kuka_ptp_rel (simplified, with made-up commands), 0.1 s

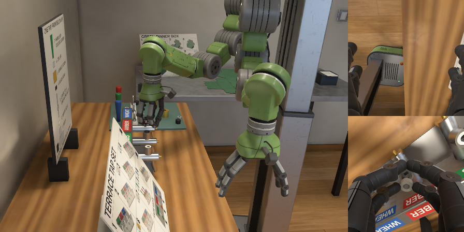R joints -51 21 33 60 117 152 103, 401 203 160, 0 0 -100, 43 90 0, 0, tips 18 -5 146, 18 8 146, -18 16 146, -18 -16 146. L joints 85 -22 86 51 117 152 -141, 115 597 188, 0 0 -100, 99 13 0, 126, tips 18 74 147, 18 -74 147, -18 -74 147, -18 74 147. Torso joints 759. Base. Camera 278 1280 648, 4 -92 -39, -100 -6 4

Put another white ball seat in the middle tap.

R: PTP_REL {A1 -0.05, A2 1.10, A3 -1.08, A4 -1.27, A5 0.20, A6 -0.34, A7 0.28}
L: PTP_REL {A1 -0.01, A2 0.07, A3 -0.05, A4 -0.03, A5 0.01, A6 -0.02, A7 0.02}
